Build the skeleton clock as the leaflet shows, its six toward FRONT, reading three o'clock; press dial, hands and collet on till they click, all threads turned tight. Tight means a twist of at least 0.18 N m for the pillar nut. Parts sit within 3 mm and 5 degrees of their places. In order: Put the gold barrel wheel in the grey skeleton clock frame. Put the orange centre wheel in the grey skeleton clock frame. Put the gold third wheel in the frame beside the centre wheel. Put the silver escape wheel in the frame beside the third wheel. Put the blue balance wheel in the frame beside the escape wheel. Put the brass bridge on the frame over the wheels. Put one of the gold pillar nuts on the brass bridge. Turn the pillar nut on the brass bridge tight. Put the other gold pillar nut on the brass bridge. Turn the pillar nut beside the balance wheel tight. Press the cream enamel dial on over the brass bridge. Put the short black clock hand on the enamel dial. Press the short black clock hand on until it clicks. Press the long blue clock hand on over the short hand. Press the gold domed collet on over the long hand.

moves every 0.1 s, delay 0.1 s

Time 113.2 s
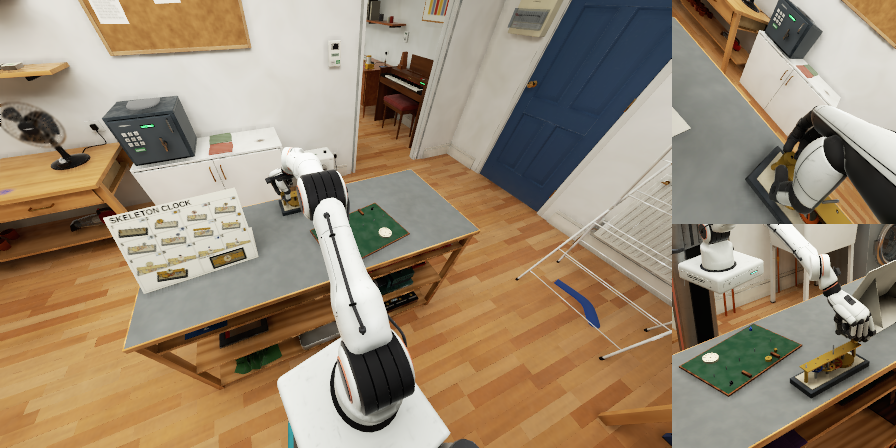C546 R442673470500600500437500577014t524543654i525594657m509562605r486557594l469555584e499579354

R520500507i500495499
R507500511i500494499
R491500519i500495499
R483500518i500499500
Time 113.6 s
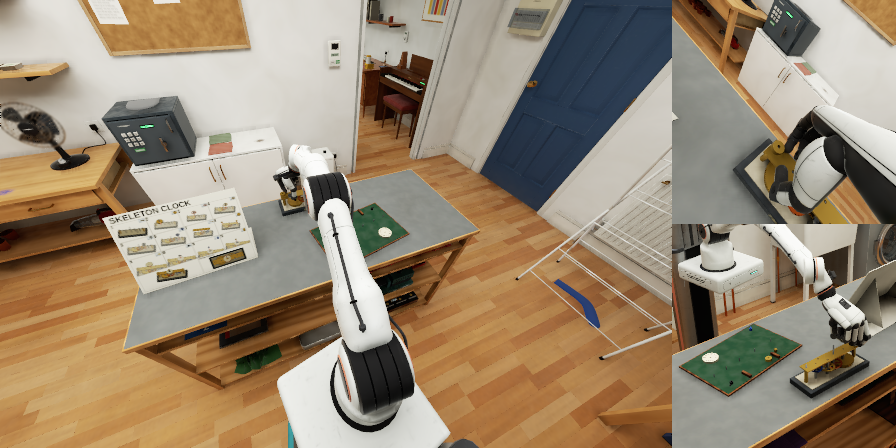C546 R446673475500600500437500578012t524542654i525590657m509562605r486557594l469555584e499587358

R487500502i500501500
R490498489
R488497485
R483498486t504501500
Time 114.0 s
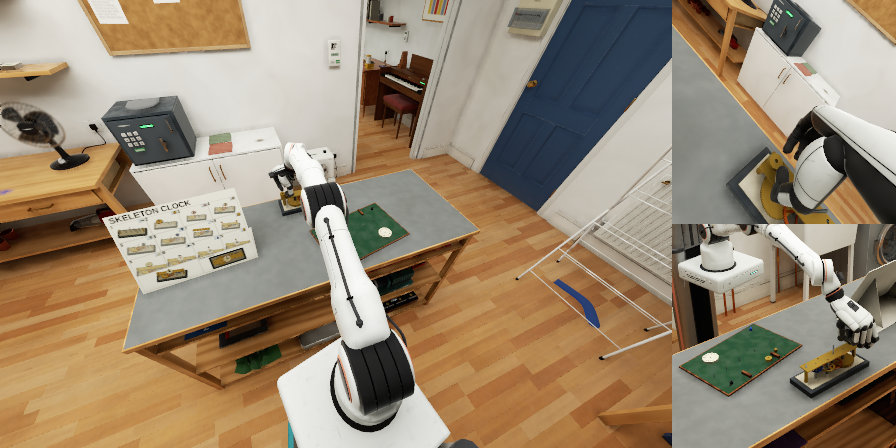C546 R441673476500600500437500577014t521540655i525591657m509562605r486557594l469555584e497587357

R480498489
R485499489t506507499
R503498482t503509498
R517498478t501504499
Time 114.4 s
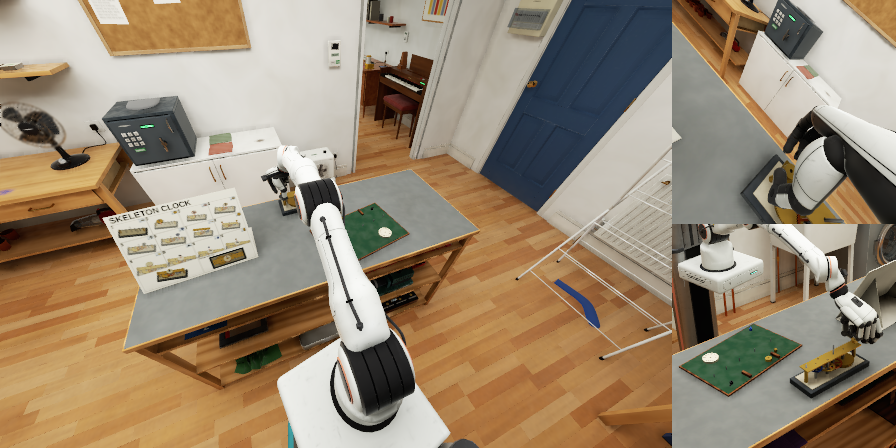C546 R435673471500600500437500578013t526542655i525591657m509562605r486557594l469555584e496581354

R518498491t499500500
R513499507t498498500
R513501513
R517500512
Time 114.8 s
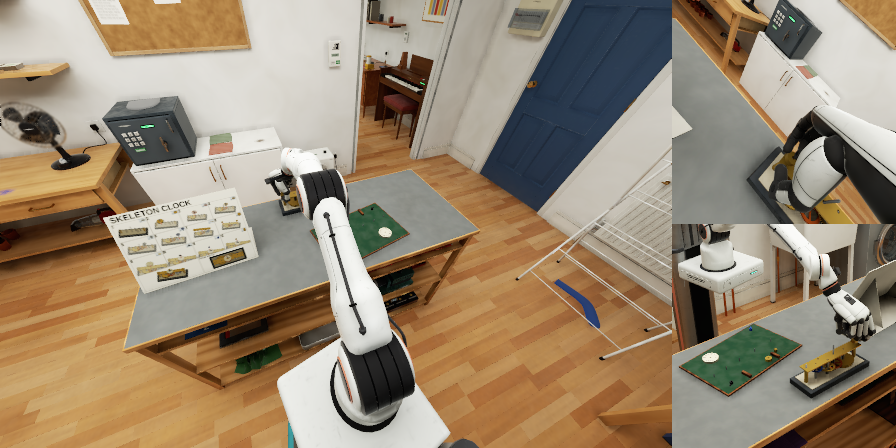C546 R441673469500600500437500577013t525543655i525592657m509562605r486557594l469555584e499579353

R521500508
R516500507
R501499514i500495498
R486499521i500498499
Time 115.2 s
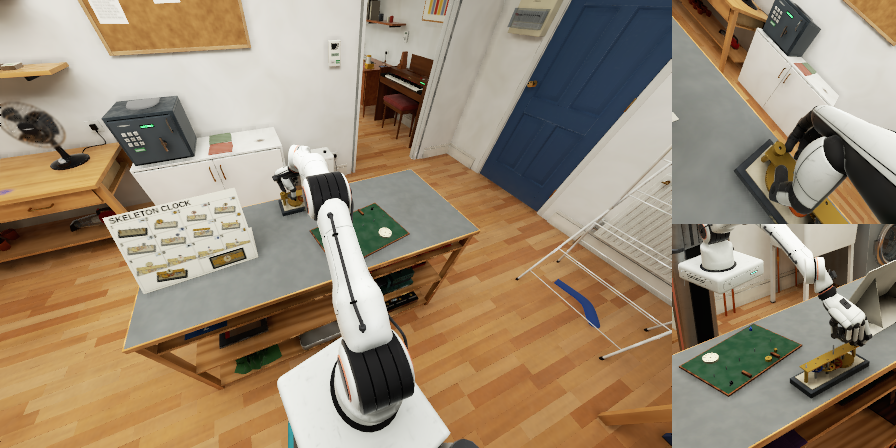C546 R447673474500600500437500578013t524542654i525591657m509562605r486557594l469555584e500584356

R483501511
R489500495i500501500
R490497487
R486498485
